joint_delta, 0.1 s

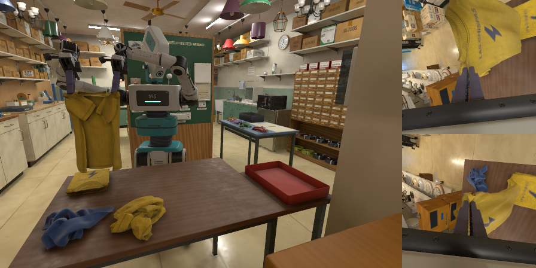R joints 124 58 -87 95 -78 82 113, 543 -257 1273, 56 27 -78, -75 -23 -62, 5. L joints 127 -7 -83 74 86 -99 4, 491 -93 1273, 63 5 -78, -75 -23 -62, 4. Torso joints 397. Base. Camera 1420 298 1306, -97 1 -24, 1 100 0

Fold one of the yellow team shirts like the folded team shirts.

R501498500500498500503495 L500502500501500499499496 B500500556
